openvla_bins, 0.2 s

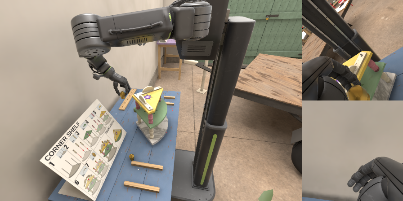R -75 -429 1116, -21 97 8, -88 -23 41, 30, tips 13 18 104, 17 61 105, 3 60 105, -10 61 102, -24 62 92. L -151 -36 787, 4 83 55, -100 4 2, 20, tips 12 -22 105, 21 -55 106, 5 -55 105, -8 -35 47, -18 -35 43. Base. Camera 729, -4 -83 -55

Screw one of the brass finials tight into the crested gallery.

128 128 128 128 128 128 98 128 128 128 128 128 128 128 128 128 128 128 128 128 128 128 141 108 148 129 137 135 16 128 128 128 128 128 128 128 128 128 128 128 128 128 128 128 128 128 128
